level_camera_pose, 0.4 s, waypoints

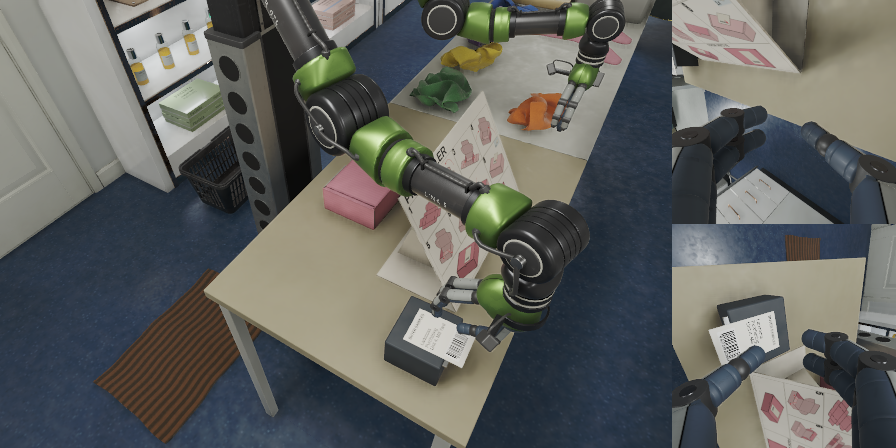R 152 620 373, -49 81 32, -68 -58 45, 32, tips 0 -25 146, 12 24 147, -12 24 147. L 515 661 927, -36 79 -50, 46 62 64, 30, tips 0 24 146, 12 -23 147, -12 -23 147. Base. Camera 1597, -4 73 68, 100 5 0
R538655343451581532432442545032t500500500i500500500m500500500 L629665482464579450546562564030t500500500i500500500m500500500 B500500500

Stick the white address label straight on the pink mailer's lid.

R538673343451581532432442545032t500501500 L629683482464579450546562564029
